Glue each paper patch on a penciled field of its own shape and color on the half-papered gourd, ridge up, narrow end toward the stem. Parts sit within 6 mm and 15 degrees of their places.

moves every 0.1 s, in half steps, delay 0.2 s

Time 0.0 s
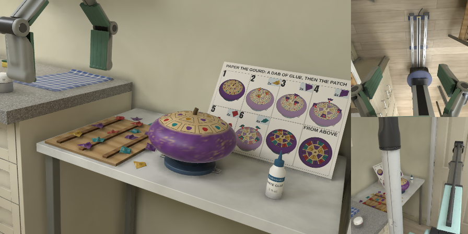C517 R473516334500600500452500412096e450465342

hold
R493500511500494500500
R483500527500486500500
R467500549501470498500
R452498572503454497500
R442498586503436497500
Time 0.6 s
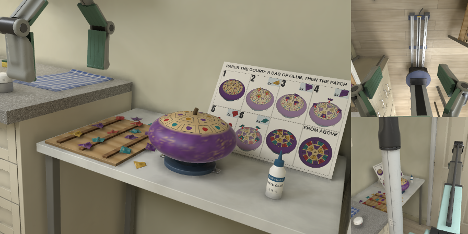C517 R470516337500600500458500409096e447465345

R438498595503422495500
R436500597502412494500
R436500595502408494500
R436500595502406494500
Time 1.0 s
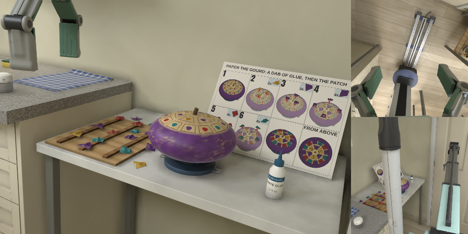C517 R461515352503600502497502400096e436465357

R438500595502406494500
R436498597502412492500
R436498597500418492500
R442500586500434494500
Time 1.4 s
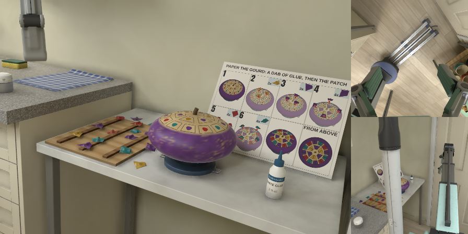C517 R451515368505600504548502412096e425465370

R452500572501452496500
R469500548501470498500
R483500527
hold
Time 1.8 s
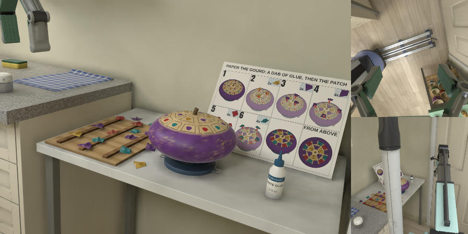C517 R442515380506600506573500431096e415466381

hold
hold
hold
B503500503
B511500510
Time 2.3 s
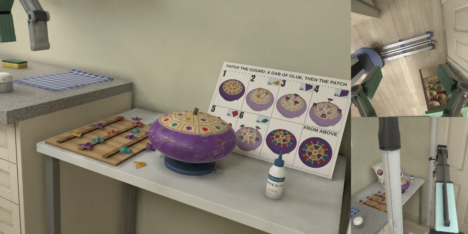C517 R442515381506600506574500433096e414466382

B522500520
B534500530
B544499539
B553497547
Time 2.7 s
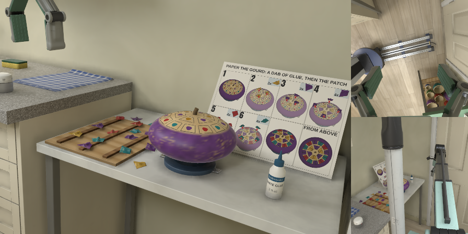C517 R450515387506600506578499437096e423466386

B560495553
B564493557
B566490559
B566487560
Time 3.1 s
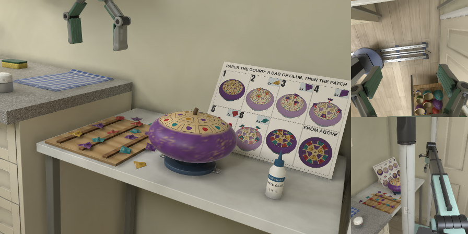C517 R473515404505600507586500450096e446466399

B564484559
B559482555
B553482550
B545483543
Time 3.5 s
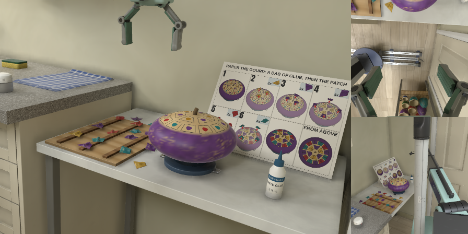C517 R494515423503600508594500465096e468466413

B536484536
B526488526
B515493516
B505497506
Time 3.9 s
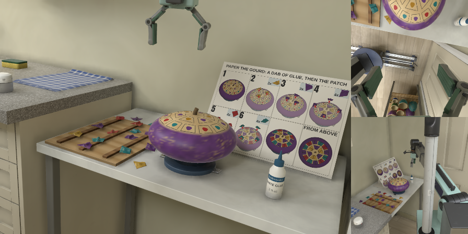C517 R504515434502600508597500476096e479466422

hold
hold
hold
hold
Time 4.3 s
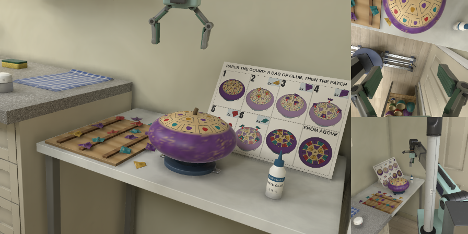C517 R504515435502600508597500477096e480466423

hold
hold
R514518493504498499500
R531536485510496501500
R558566476521494499500
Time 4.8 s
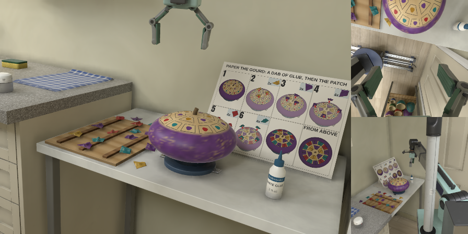C517 R504516435502600509597500477096e480466422

R579590467531490500500
R593608460544490497500
R602618456553492493500
R605620455561498489500
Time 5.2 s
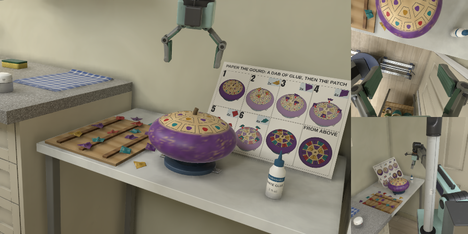C517 R515528431502597524598503482096e491478411

R607620453564506486500
R607620453565514482500
R610620452563522481500
R611620454559530480500
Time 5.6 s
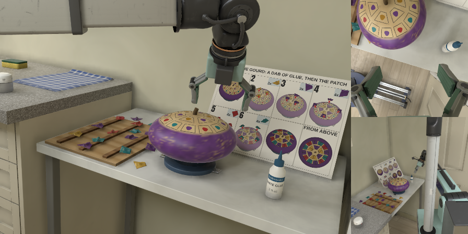C517 R532548423508583555598502482096e503502390

R612622459553534481500
R608620472544536482500
R601614487535536484500
R580592509526530488500
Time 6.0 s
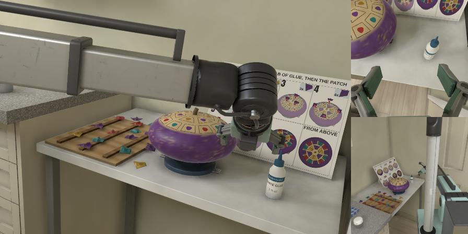C517 R550568417527561574594500466096e510530374

R558566523517522492500
R533538525
hold
hold
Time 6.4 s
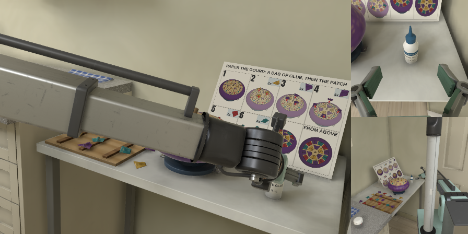C517 R561580419540550577589500454096e514547375

R502500501500502500500
R500500500
hold
R504506509
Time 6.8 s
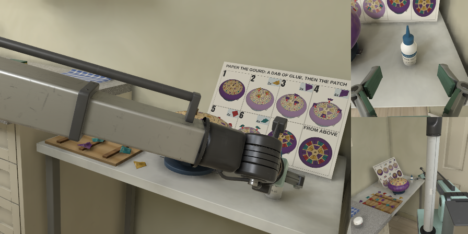C517 R562581419541550576588500452096e514547376

R513518528
R525530548
R535542565
R538544570
R533542564
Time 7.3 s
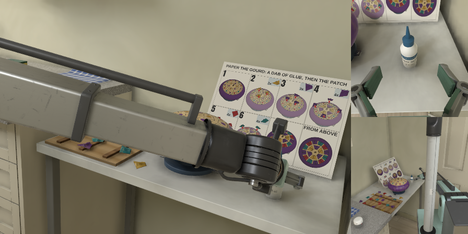C517 R564584424541550576588500452096e517551381

R525530548
R513518528
hold
hold
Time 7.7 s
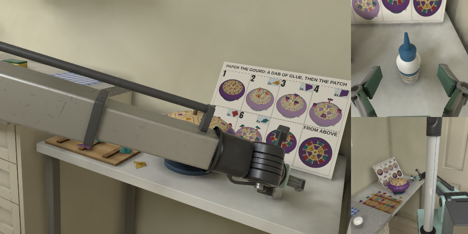C517 R570590434541550576588500453096e522556389

hold
R502500501500500500460
R502500501500500500460
R500500500500500500460
R500500500500500500460
